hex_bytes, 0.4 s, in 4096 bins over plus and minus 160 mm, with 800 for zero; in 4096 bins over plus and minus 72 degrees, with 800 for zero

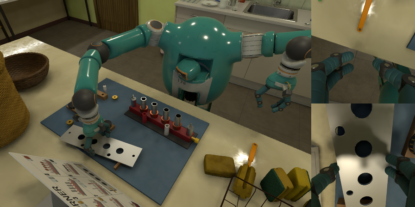R -208 640 465, 1 100 4, 36 -4 93, 77, tips 0 -48 146, 12 46 147, -12 46 147. L 438 493 541, 0 100 0, -96 0 28, 32, tips 0 25 145, 12 -24 147, -12 -24 147. Base. Camera 683, 2 67 74, 100 -2 0

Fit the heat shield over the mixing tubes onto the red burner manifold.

7FF8047DA80C7FE7FF80E8007AD827800832810800825816800800800800800800BEB800800800800800800800800800800800800
